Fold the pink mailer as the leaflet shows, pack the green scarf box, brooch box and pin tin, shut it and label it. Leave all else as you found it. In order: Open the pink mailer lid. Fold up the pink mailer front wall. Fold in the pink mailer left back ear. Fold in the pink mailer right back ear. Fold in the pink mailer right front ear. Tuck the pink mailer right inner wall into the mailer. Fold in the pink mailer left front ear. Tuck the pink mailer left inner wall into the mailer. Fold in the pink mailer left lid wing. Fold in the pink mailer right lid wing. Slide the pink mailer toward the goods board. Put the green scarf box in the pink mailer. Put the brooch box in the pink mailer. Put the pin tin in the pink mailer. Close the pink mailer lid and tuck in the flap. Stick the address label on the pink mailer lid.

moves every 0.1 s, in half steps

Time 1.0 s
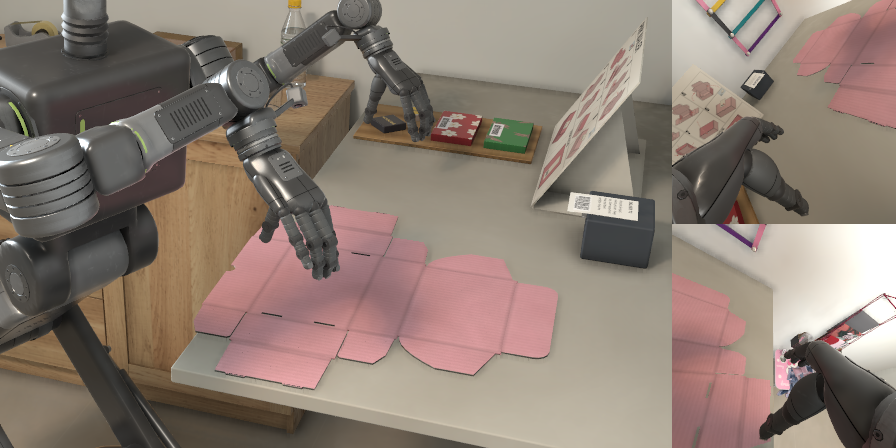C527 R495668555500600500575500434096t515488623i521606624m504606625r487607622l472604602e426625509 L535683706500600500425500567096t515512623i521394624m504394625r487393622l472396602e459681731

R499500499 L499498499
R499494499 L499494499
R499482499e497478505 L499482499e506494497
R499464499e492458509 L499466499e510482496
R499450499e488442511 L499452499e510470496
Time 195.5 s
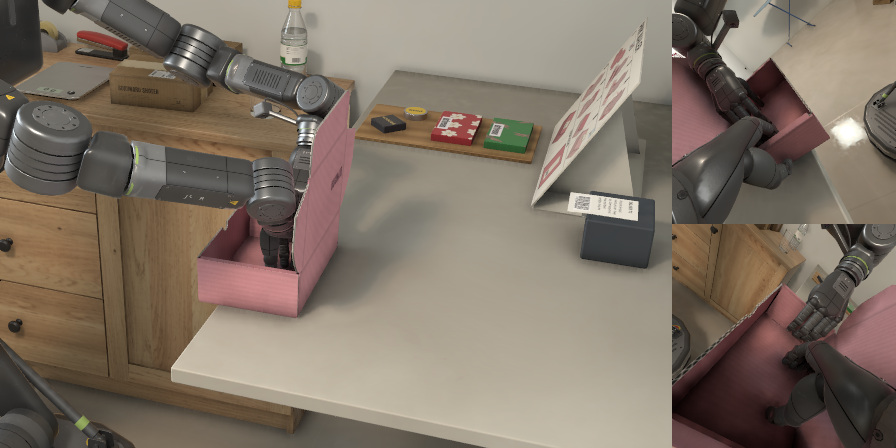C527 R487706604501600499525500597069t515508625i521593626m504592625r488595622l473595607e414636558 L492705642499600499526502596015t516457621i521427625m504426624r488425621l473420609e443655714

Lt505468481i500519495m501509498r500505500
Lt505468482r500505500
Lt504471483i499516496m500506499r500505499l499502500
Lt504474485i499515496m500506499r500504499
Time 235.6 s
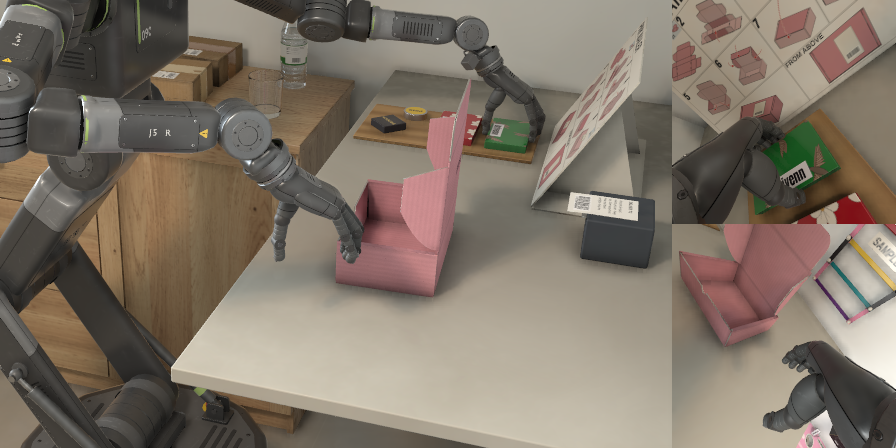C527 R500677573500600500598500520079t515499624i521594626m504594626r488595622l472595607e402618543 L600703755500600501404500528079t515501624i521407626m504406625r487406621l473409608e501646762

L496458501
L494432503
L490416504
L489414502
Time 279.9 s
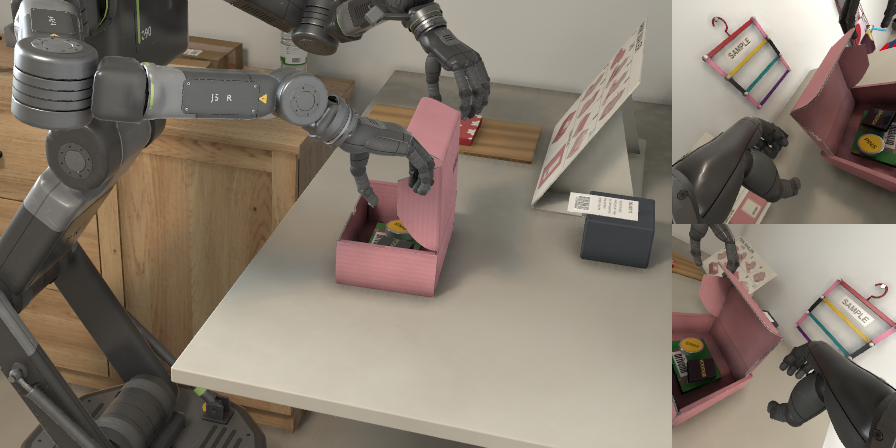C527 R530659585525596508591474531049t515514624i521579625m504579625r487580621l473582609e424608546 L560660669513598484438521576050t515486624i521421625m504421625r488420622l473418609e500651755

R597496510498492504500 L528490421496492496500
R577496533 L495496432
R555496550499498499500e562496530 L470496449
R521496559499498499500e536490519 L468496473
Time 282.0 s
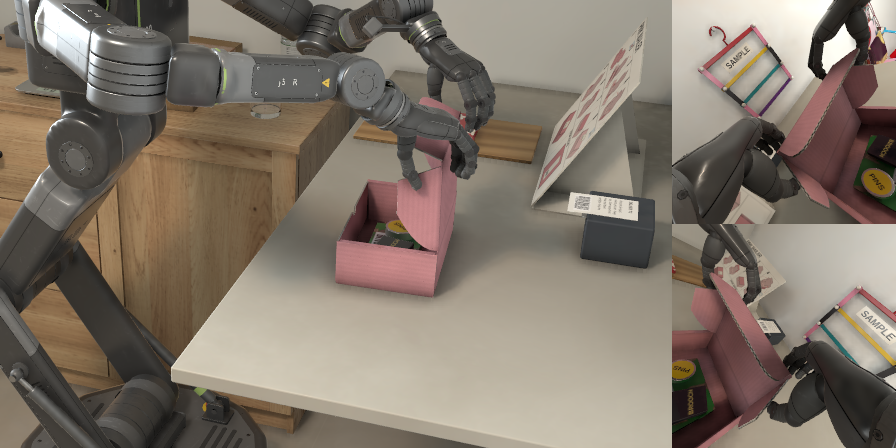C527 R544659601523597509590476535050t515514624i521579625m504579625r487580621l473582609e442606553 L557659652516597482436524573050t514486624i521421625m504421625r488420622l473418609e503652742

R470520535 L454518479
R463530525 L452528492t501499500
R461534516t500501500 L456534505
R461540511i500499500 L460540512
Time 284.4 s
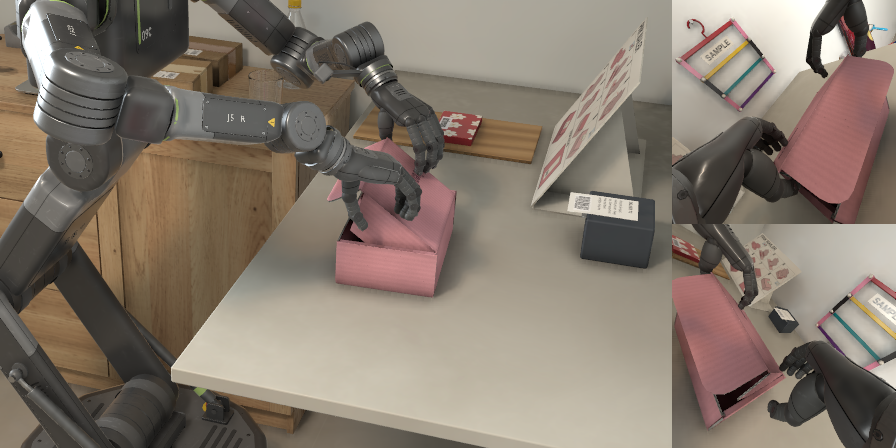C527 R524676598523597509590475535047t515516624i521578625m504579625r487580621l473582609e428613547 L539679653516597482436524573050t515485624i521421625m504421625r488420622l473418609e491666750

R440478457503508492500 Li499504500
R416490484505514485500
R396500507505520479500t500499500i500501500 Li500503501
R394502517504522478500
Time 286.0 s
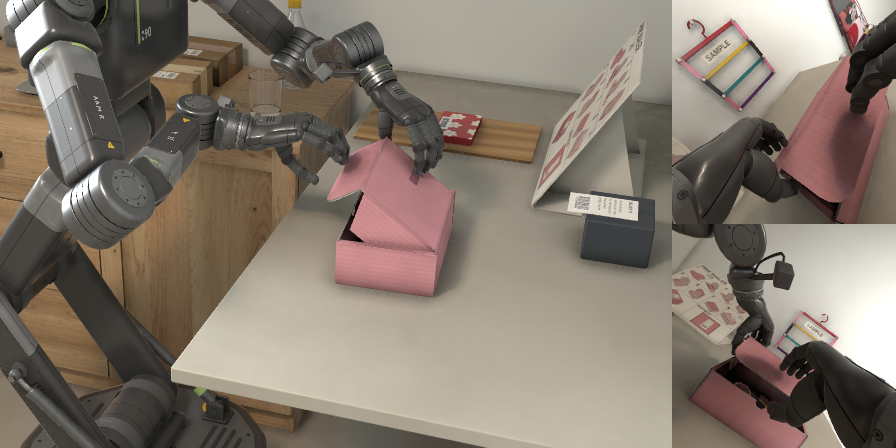C527 R505675639570571494571430494050t515514624i521579625m504579625r487580621l473582609e430658566 L538679653516597482436524573050t515486624i521421625m504421625r488420622l473418609e491666749

R525528513
hold
Lt500499499
hold
hold
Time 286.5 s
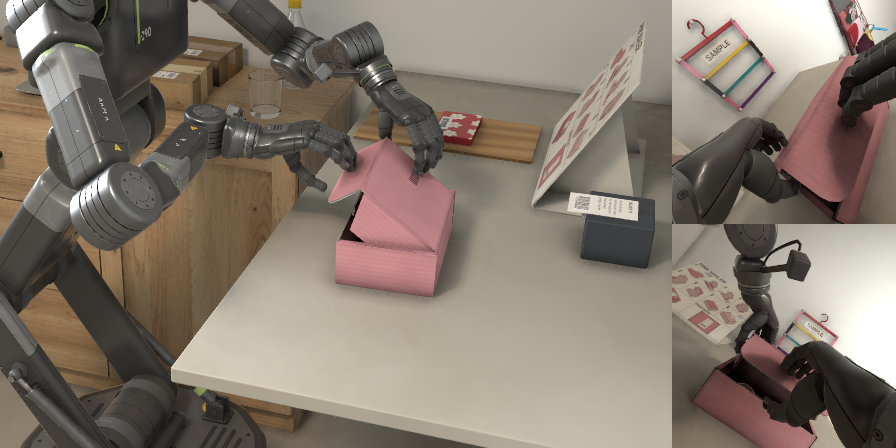C527 R508677639571570493570429493050t515514624i521579625m504579625r487580621l473582609e433660568 L538679653516597482436524573050t515486624i521421625m504421625r488420622l473418609e491666750

R504510499 L499496501509500508500t500499500
R511520498 L500494503516500515500
R519526494 L501492501513500512500
R524524494 Lt501500501
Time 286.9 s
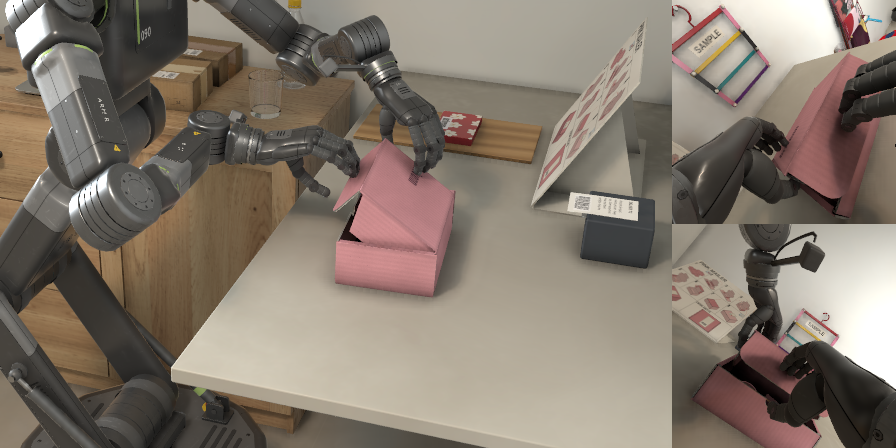C527 R510680639571570493570429493050t515514624i521579625m504579625r487580621l473582609e432661569 L538678654510599489435515574050t515486624i521421625m504421625r488420622l473418609e494663747

R526522493m500501501
R524518494
R516512497m500502501
Lt501499500
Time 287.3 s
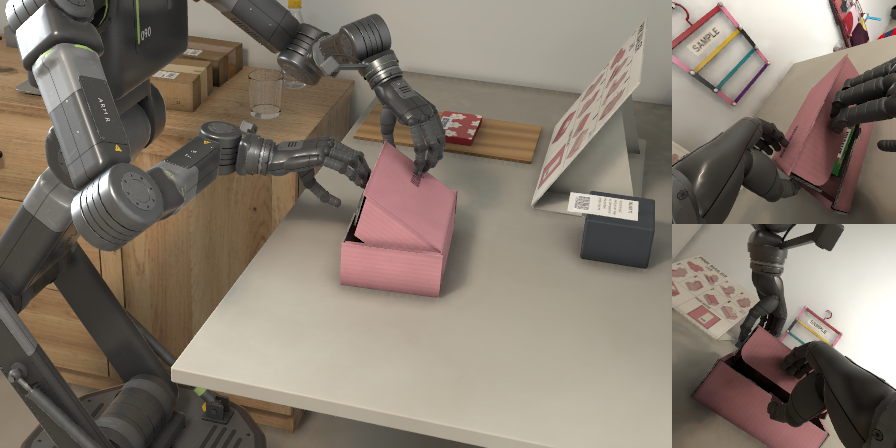C527 R514684638571570493570429493049t515514624i521579625m504578625r487580621l473582609e433661569 L538678654510599489435515574050t515486625i521421625m504421625r488420622l473418609e494663746

R503500500 L497500500501500501500i500501501
L497500500
Rm500503501 Li501501500
Li501501500
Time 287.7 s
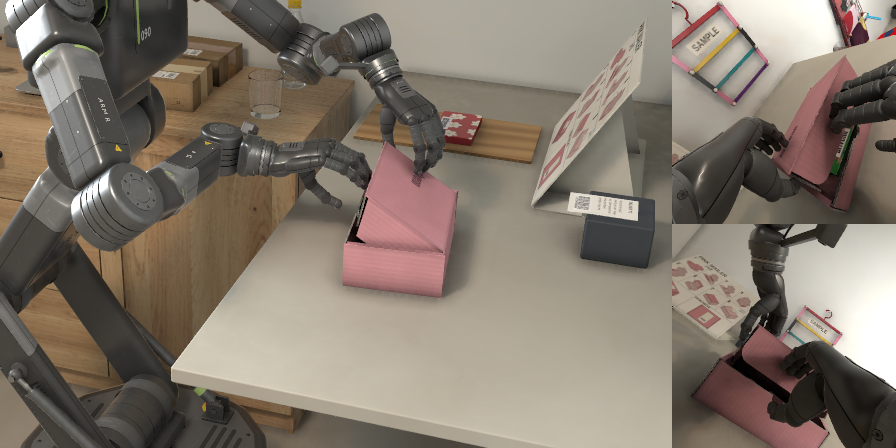C527 R514684638571570493570429493049t515514624i521579625m504578625r487580621l473582609e433661569 L538678654509599490434514574050t515486625i521421626m504421625r488420622l473418609e495663746

R499508501 L496506501
R493524504m501503500 L490514501
R488540505m501504500e493510507 L484522503505500503500
R484546506e493512507 L483526502509500508500i501502499
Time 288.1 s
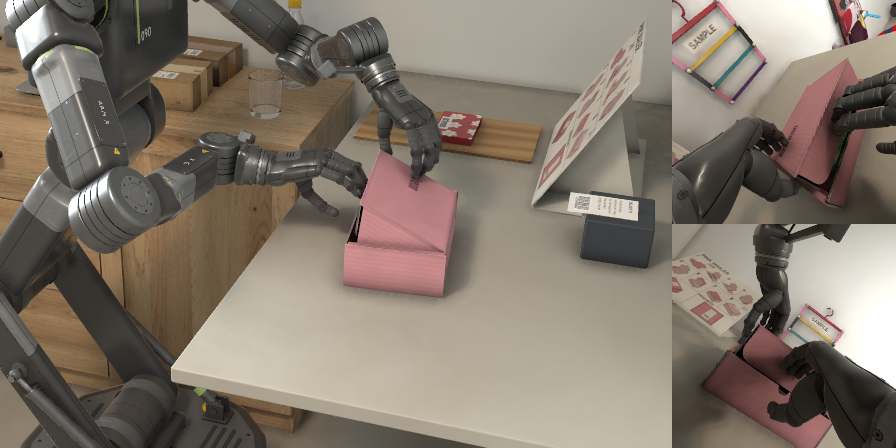C527 R513690638571570493570429493050t515514624i521579625m504579625r487580621l473582609e432663570 L537680655509599491434512574051t515485625i521419626m504421625r488420622l473418609e494664747

R488534505 L486522502511500509500
R494520503
Lt499500500i501505500
Rm500504501
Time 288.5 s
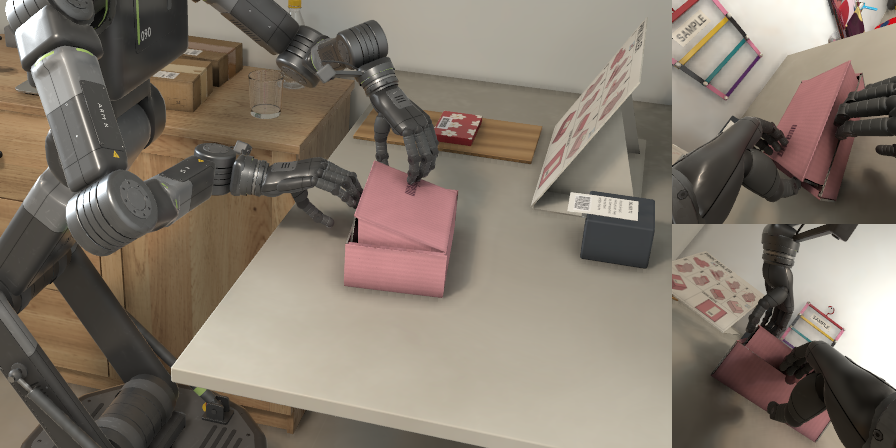C527 R511694639571570493570429493050t515514624i521579625m504579625r487580621l473582609e430664571 L535682655506600495434508574051t515485625i521419625m504421625r488420622l473418609e494664746

Li501506500
hold
L497504500503500503500t500502500i500504500m500498500r500498500l500498500
L496508498511496509500i500504500
R499494499 L492514497519494518500l500499500
R482488498 L489520497526494523500
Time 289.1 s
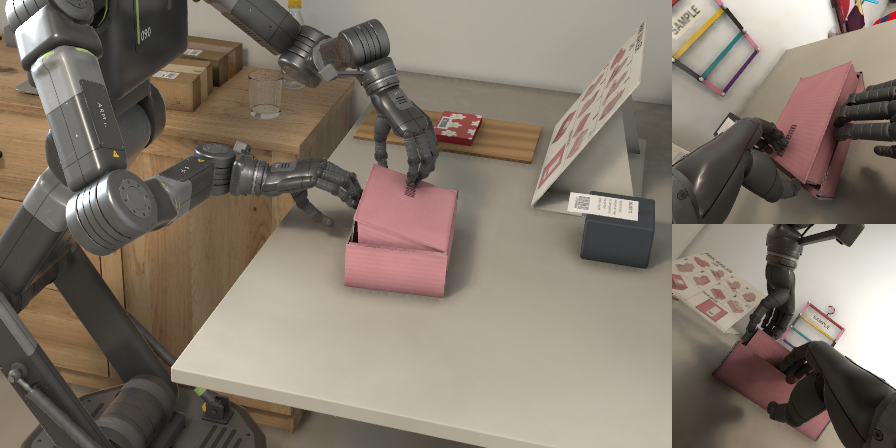C527 R511694639571570493570429493049t515514624i521579625m504579625r487580621l473582609e430664571 L535683654501600500432501573053t515487625i521419625m504419625r488418622l473416609e496663742

R464480492500500503500m499505501 L487526498524496524500
R456470472500494508500m499501500 L490526498520498520500
R460462447498488513500m500497499e459434430 L492522500516498515500
R475458424499482517500e450402411 L493514501i500499500
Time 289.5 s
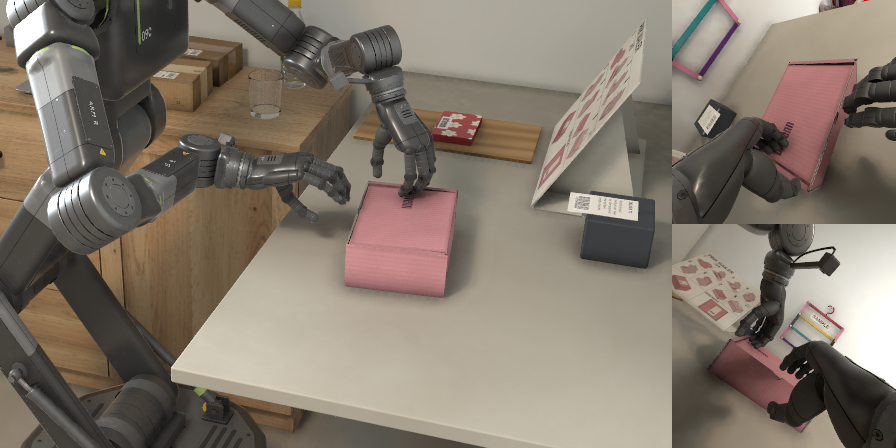C527 R504689634568573495573432496051t515514624i521579625m504582626r487580621l473582609e425658563 L533687654488598513431482570051t515487625i521422625m504419625r488418622l473416609e498661735

R485458411497478521500e441382410 L491510502i500497500
R493458405499476523500m500499500e429376421 L488494505497502497500
R494456406499476523500 L487474506489502491500i500497500
R492458408499478525500 L488454508483500483500i500498500e498500534
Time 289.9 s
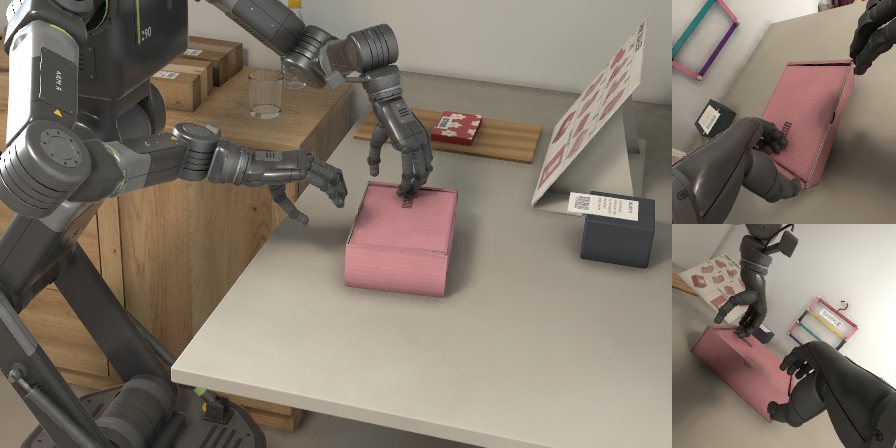C527 R502683618558581503581442507050t515514624i521579625m504580625r487580621l473582609e412635548 L532686654488599513431483570053t515487625i521420625m504419625r488418622l473416609e498661737

R491458412497478524500 L491446508483500483500
R493462420499480520500 L494462508488500489500
R495468435501482516500 L498482504
R498480462501490510500
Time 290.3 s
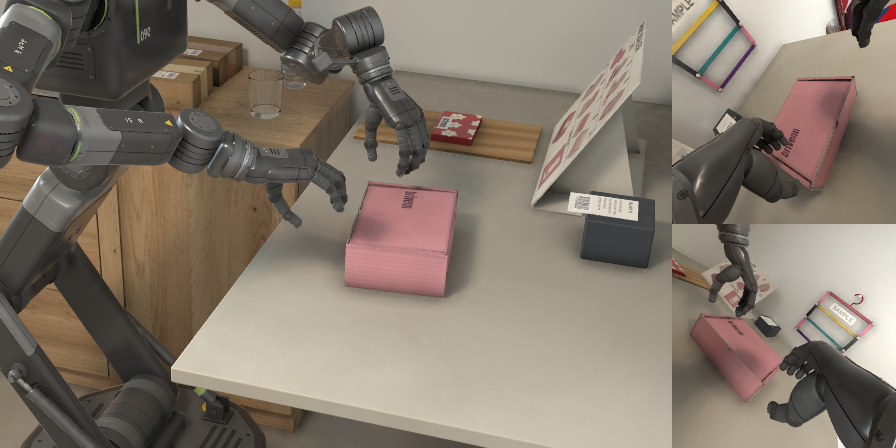C527 R500675600543590510587456521050t515514624i521579625m504579625r487580621l473582609e399619543 L530678655498600503430496571054t515487625i521419625m504419625r488418622l473416609e497660741

R501490486 L501498501500500500500
hold
hold
hold
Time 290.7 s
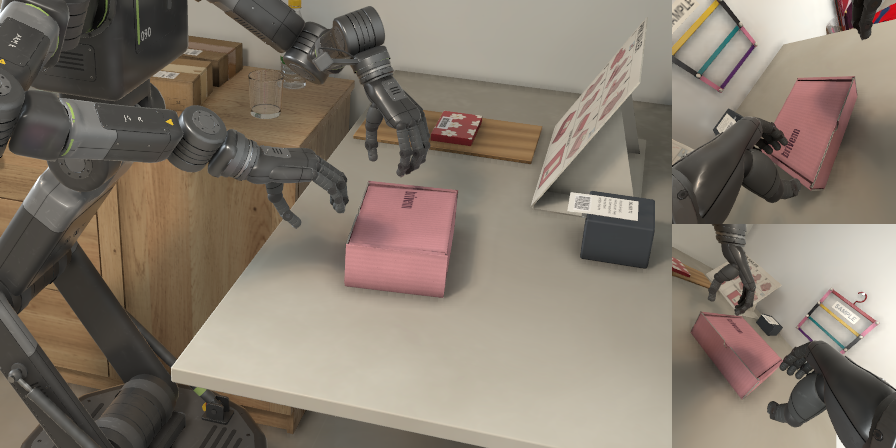C527 R500674597541590511588457522050t515514624i521579625m504579625r487580621l473582609e398617543 L531678655498600503430496571054t515487625i521419625m504419625r488418622l473416609e498660741

hold
hold
L501500501
hold
L501500501
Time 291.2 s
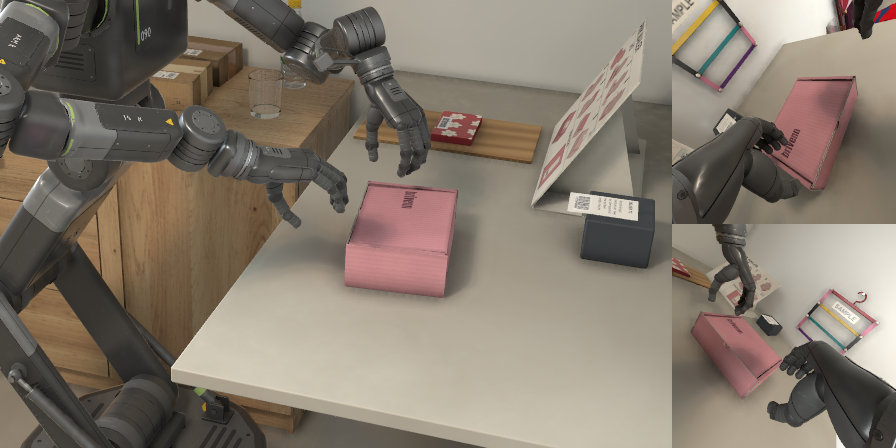C527 R500674597541590511588457522050t515514624i521579625m504579625r487580621l473582609e398617543 L531678655498600503430496571054t515487625i521419625m504419625r488418622l473416609e498660741

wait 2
Lt500501500i500499501
Lt500506501i501493502m500496501r500506498l500501500
Lt500515500i501488501m501488501r500524488l502517499
Lt501521499i502480499m502480500r502541465l506538485
Lt501519497i502482497m502480499r503534451l506542464
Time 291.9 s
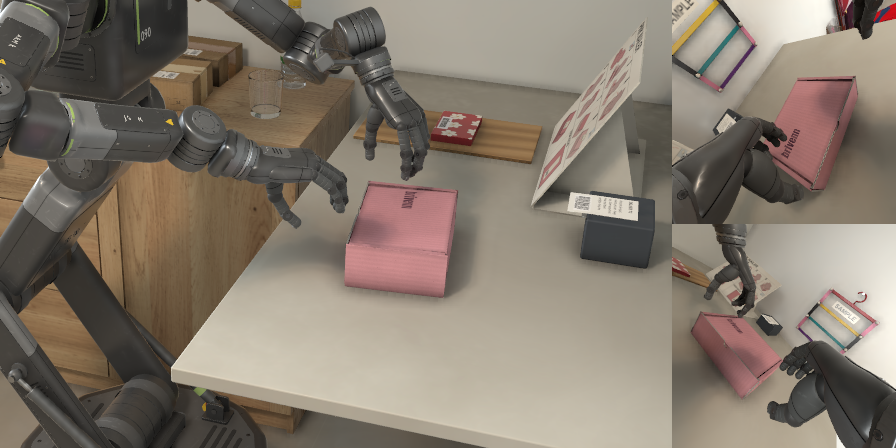C527 R500674598541590511588457522050t515514624i521579625m504579625r487580621l473582609e398617543 L531678655498600503430496571079t515500625i522406627m505407626r488443609l475434607e498660741

Lt500512498m501486499r502518461l504528456
Lt500505499r501503480l501509467
Ll500500486
Lr500500498l501500497
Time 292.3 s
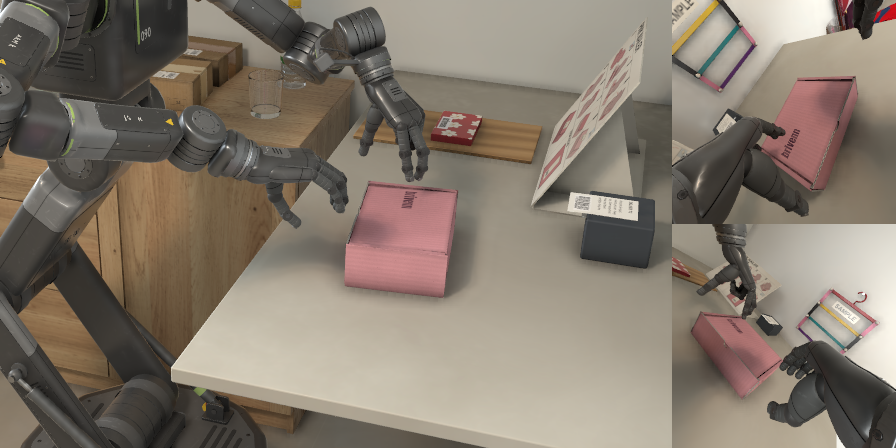C527 R500674598541590511588457522050t515514624i521579625m504579625r487580621l473582609e398617543 L531678655498600503430496571096t515512623i523398625m506394625r490461570l478462563e498660741

R511500501497494505500t500505500i500495500m500495500r500495500l500495500 L513498502497500497500t500490501i500504500m500506500r500499496l500499497
R534502496494482514500 L534498502492500491500t500489501i500509500m500511500
R553502493489474518500t500502500i500499500m500499500 L552498501487500488500t500488501i501509500m500512500l500499497
R554500495491476516500t501514498i500493499m500497499e579450502 L555500502487500488500t500488500m500512500
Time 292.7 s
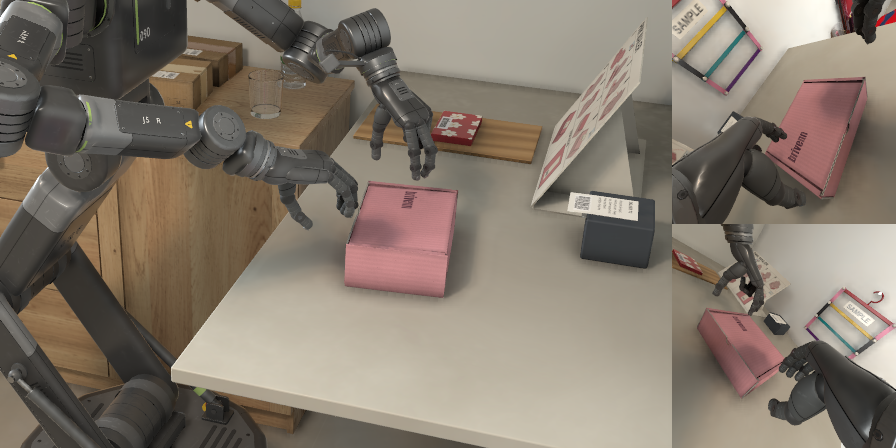C527 R505675597534594511588465532042t515518624i521575625m504575625r487576621l473577609e405614543 L536678654502600498430503572081t515501624i523407627m506403625r490460566l478461560e497660743

R544502498492480515500t500501500i500499500m500499500e575440506 L547500501488500489500t500487500i500506499m500512500e498500507
R537500496494482514500t500510498i500493499m500496499e573430513 L538498501491500490500t500487500i500509499m500512500e498500504
R533500495492482512500t499495501i500502501m500500501 L535496501491500490500t500487500i500510500m500512500
R535498491489484512500 L540498502489500491500t500489500i500511500m500512500
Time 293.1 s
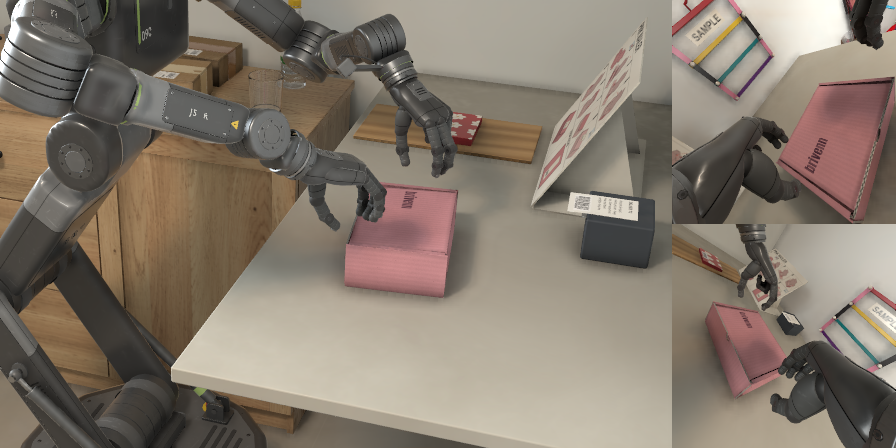C527 R512675596524596510586474544032t516525623i521571625m504573625r487575621l473577609e420601545 L545678654508599492431511571058t515488624i524415625m506416625r490460566l479461560e497661744

R537500491489484512500i500504500 L542498502488500489500t500491500i500512500m501512500
R540500494491484514500e549500515 L542498502488500489500t500493500i500512500m501505500
R538502498494482514500e542526511 L541498501489500488500t500498500i500506500m500505500
R538500498494480514500 L544498501489502488500t500498500i500504500
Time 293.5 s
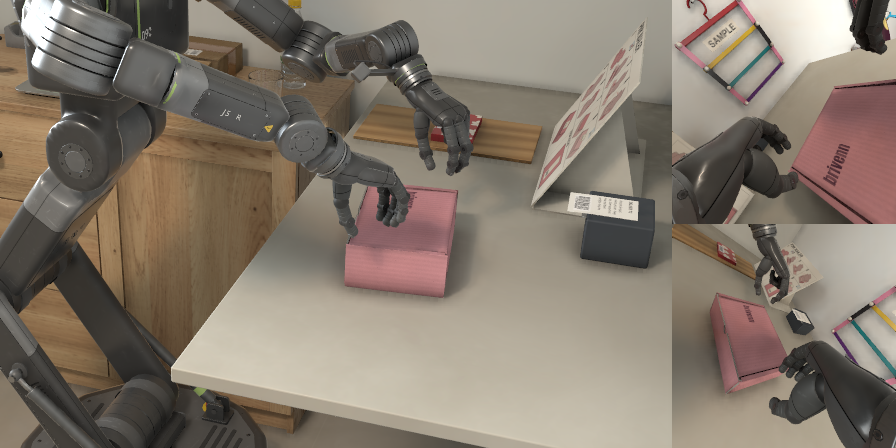C527 R520676593514599506582486556039t515520624i521574625m504574626r487575621l473577609e431599549 L554678653516597484432522570034t515477624i524429626m507428625r490460566l479461560e496661745

R547502496491476516500 L559498500484502485500t500494499i500504499m500505499
R560504495489470521500 L581496500478500482500t500500499i500501500m500501500
R548502497491476516500 L594500500476500479500t500499500
R523500501 L599500500476500476500
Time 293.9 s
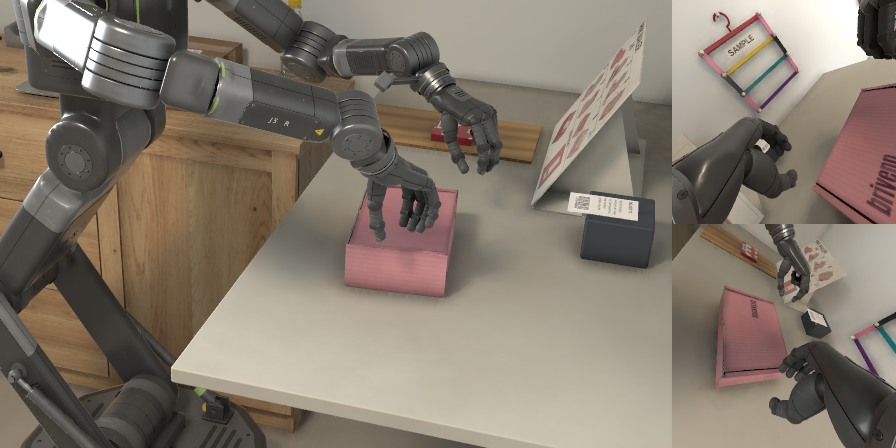C527 R530677592501600501572499570039t515520624i521575625m504574626r487575621l473577609e443604554 L569678653526593472436538567029t515475624i524431625m506431625r490460566l479461560e497661744

L598498498475502475500
L592496495476502476500
L582496496479500479500
R500498500 L568500498481500482500
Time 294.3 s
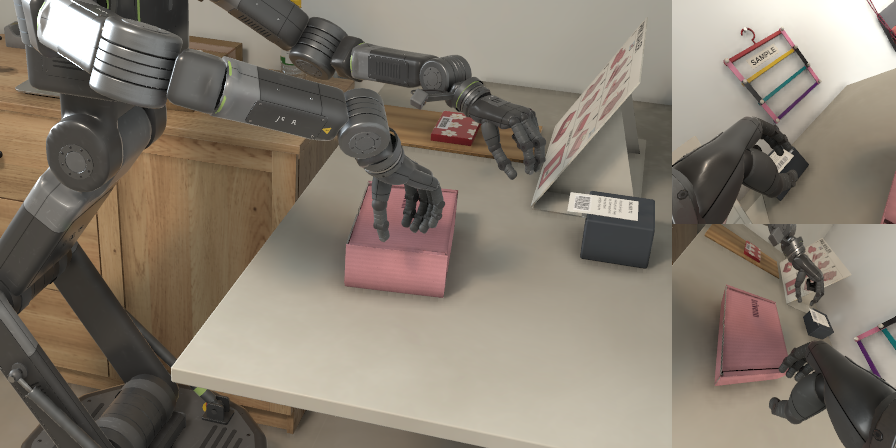C527 R530677592500600500571500570039t515520624i521575625m504574626r487575621l473577609e444604555 L588678651539582458444557560030t515475624i524431626m506430625r490460566l479461560e500657740

L552500501485500486500
L532498503492498491500
hold
hold
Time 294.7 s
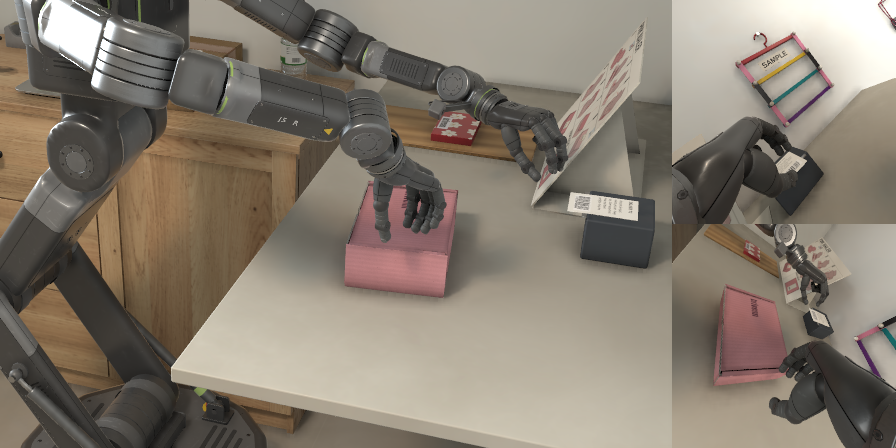C527 R531677592500600500571500570039t515520624i521575625m504574626r487575621l473577609e444604555 L596678651544577453448564556030t515475624i524431626m506430625r490460566l479461560e504653738

hold
hold
hold
L496498501
L494496500
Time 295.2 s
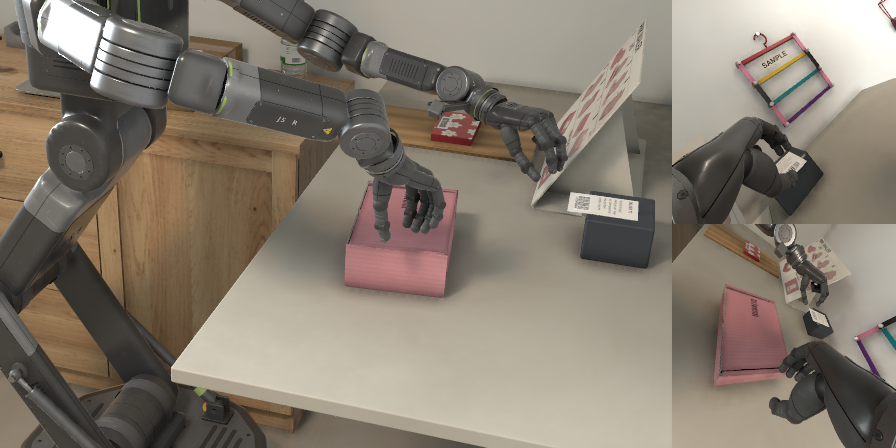C527 R531677592500600500571500570039t515520624i521575625m504574626r487575621l473577609e444604555 L596678651544577454448564556030t515475624i524431626m506430625r490460566l479461560e503653738

hold
L496496501
hold
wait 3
R497496503 L497494503
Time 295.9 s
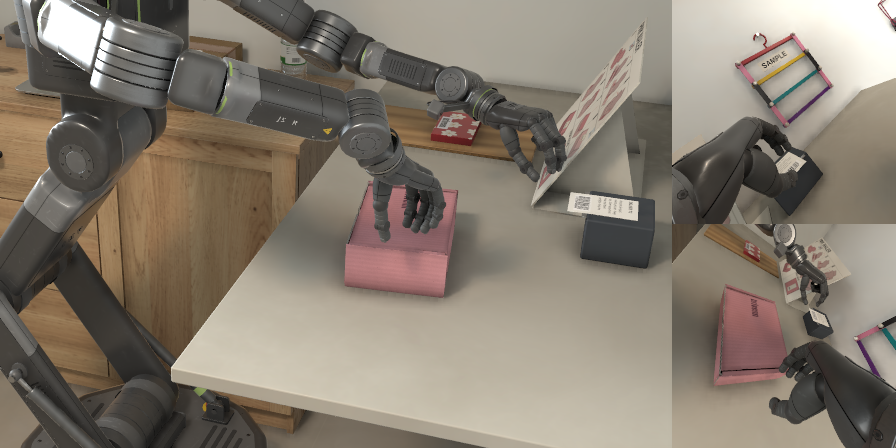C527 R531677592500600500571500570039t515520624i521575625m504574626r487575621l473577609e444604555 L596678651544577454448564556030t515475624i524431626m506430625r490460566l479461560e503653738

Re500506500 Le503512500
R499496501e499512499 Le504524502
Re499518499 L497498500e505534503
Re497518497 Le507534505
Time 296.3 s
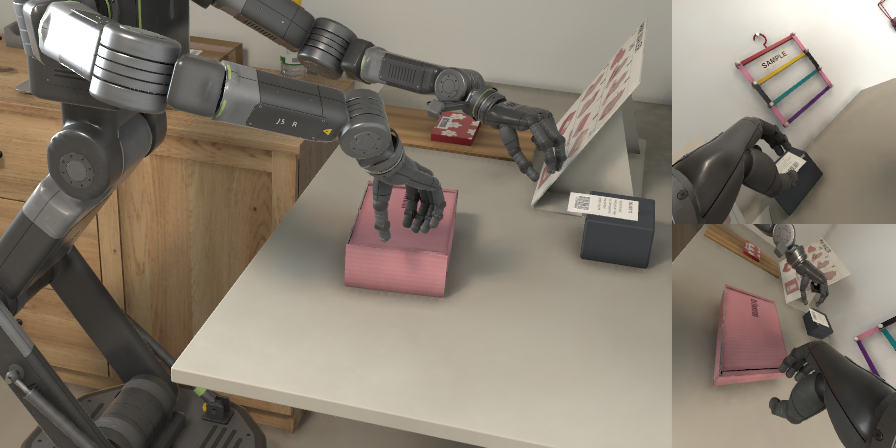C527 R531677592501600500571499570039t515520624i521575625m504574626r487575621l473577609e443606554 L595678651544577454448564556030t515475624i524431626m506430625r490460566l479461560e504657739

Re496522496 Le508536503
Re496524496 Le508540503
R499494501e496526496 Le510540505
Re497526494 Le511540503
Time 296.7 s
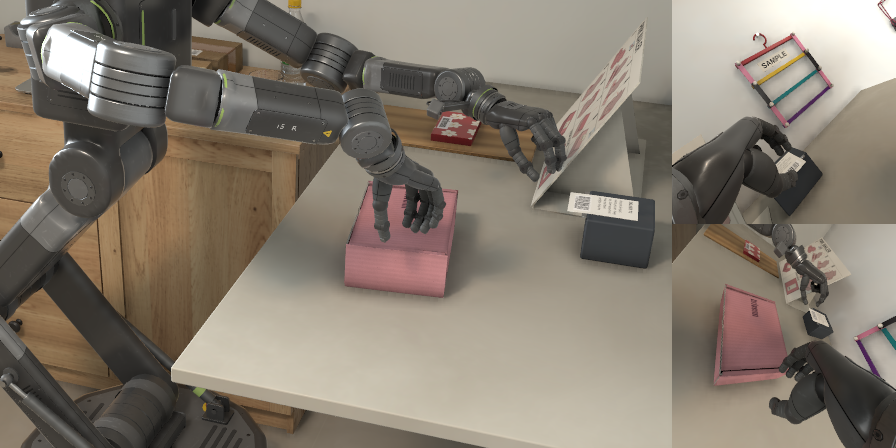C527 R531677592501600500571499570039t515520624i521575625m504574626r487575621l473577609e442610553 L595678651544577454448564556030t515475624i524431626m506430625r490460566l479461560e505665740

Re499526496 Le512538505
Re499526496 Le513536502
R499498501e499524496 Le513532502
Re500522497 L499498501e511528501
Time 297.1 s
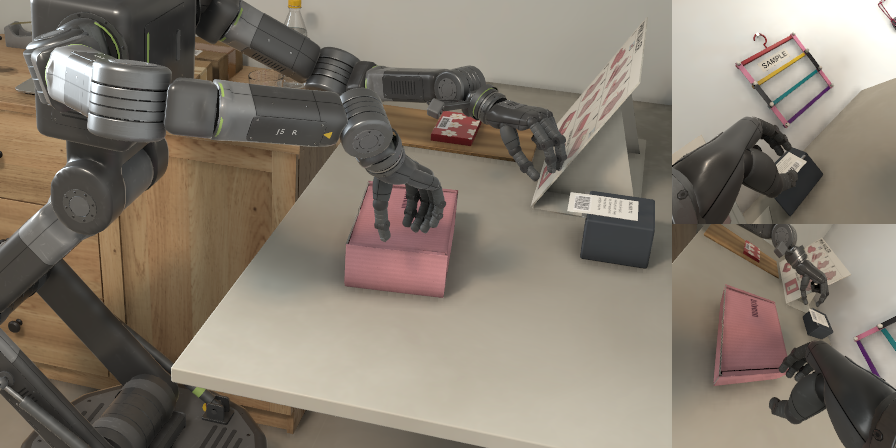C527 R531677592501600500571500570039t515520624i521575625m504574626r487575621l473577609e442615552 L596678651544577454448564556030t515475624i524431626m506430625r490460566l479461560e507672741

Re501518499 Le508522500
R499498501
Re503508500 Le504508499
hold
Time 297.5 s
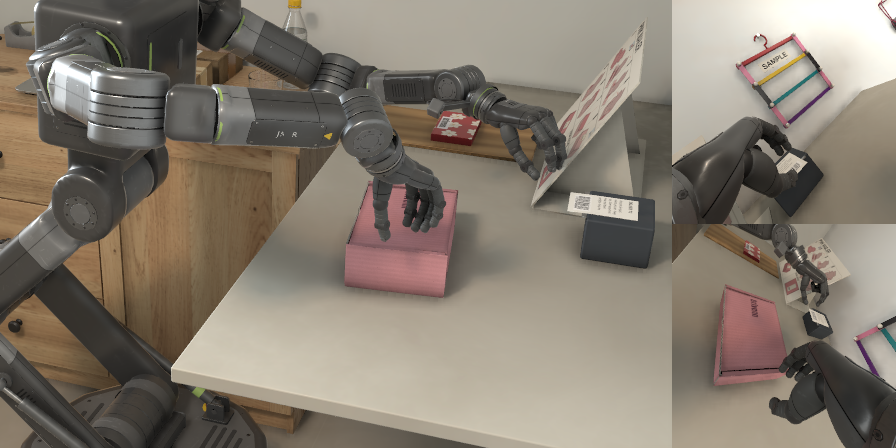C527 R531677592501600500571499570039t515520624i521575625m504574626r487575621l473577609e441618552 L596677651545577454448564556030t515475624i524431626m506430625r490460566l479461560e509675741

hold
L499498501
hold
hold
L497520503487500488500
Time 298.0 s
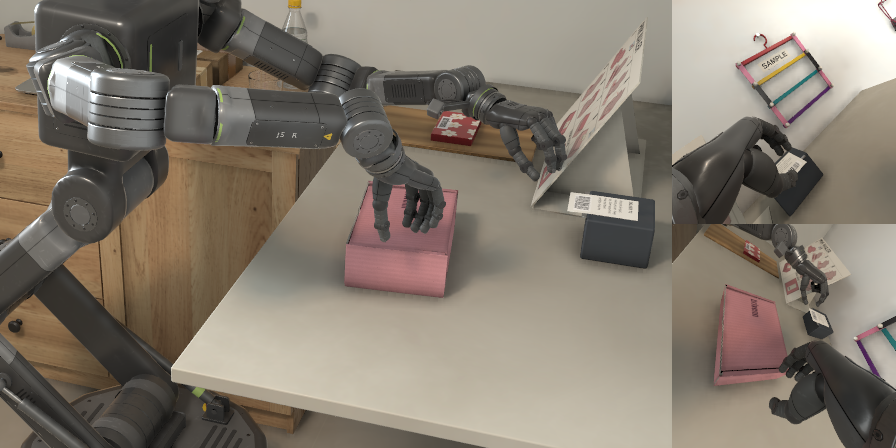C527 R531677592500600500571500570039t515520624i521575625m504574626r487575621l473577609e441618552 L596678651544577454448564556030t515475624i524431626m506430625r490460566l479461560e509676741

L497540503473502476500
L498554504466500471500
L503548506468498473500e504486529
L511546501472498477500
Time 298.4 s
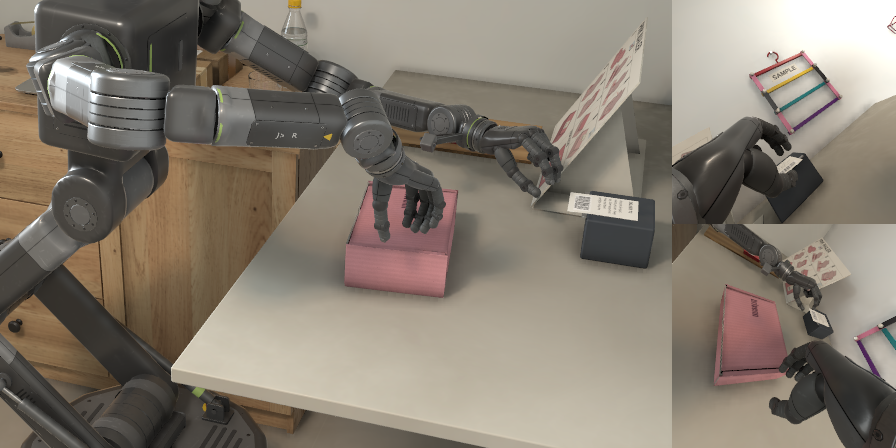C527 R531677592500600500571500570039t515520624i521575625m504574626r487575621l473577609e441618552 L596684651554561442459579544030t515475624i524431626m506430625r490460566l479461559e506679745

L527540497476498479500
L539524492483500483500
L537510488
L536498489
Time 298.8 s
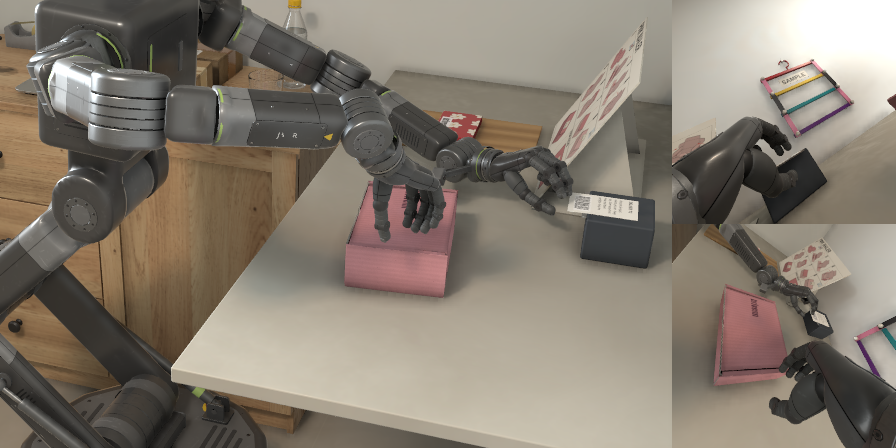C527 R531677592500600500571500570039t515520624i521575625m504574626r487575621l473577609e441618552 L603691649561544435469590532030t515475624i524431626m506430625r490460566l479461559e511672738

L536498489
L529496493
hold
L503498500
